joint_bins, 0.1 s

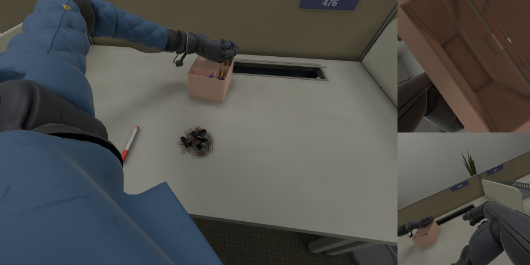R joints 74 40 -29 135 -104 73 -90, 450 -45 315, -17 83 -53, 98 21 1, 96, tips 17 -13 122, 29 106 123, 6 107 125, -18 107 121. L joints -53 107 33 74 39 48 -35, 665 517 126, 99 1 -11, 0 100 6, 11, tips 17 -31 124, 25 -59 125, 6 -58 125, -14 -43 56. Torso joints 197. Camera 174 62 451, 39 51 -77, 79 -61 0

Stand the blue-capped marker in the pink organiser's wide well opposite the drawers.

128 128 128 128 128 128 128 255 128 128 128 128 128 128 128 128 128 128 128 128 128 128 128 128 128 128 128 53 128 130 128 129 123 128 128 124 128 128 129 131 128
